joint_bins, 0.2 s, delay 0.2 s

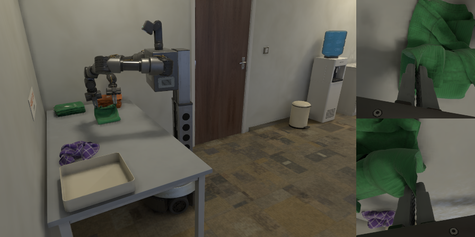R joints 84 42 -99 128 -50 -7 73, 402 -106 909, -1 54 -84, -99 -11 -7, 4. L joints 96 0 -112 78 -51 17 90, 544 -62 910, -5 -34 -94, -99 -11 10, 5. Torso joints 734. Base. Camera 420 1768 1454, -26 -90 -36, -96 28 -2

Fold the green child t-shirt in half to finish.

116 130 126 118 135 125 111 0 118 121 123 114 132 126 122 15 128 128 128 128
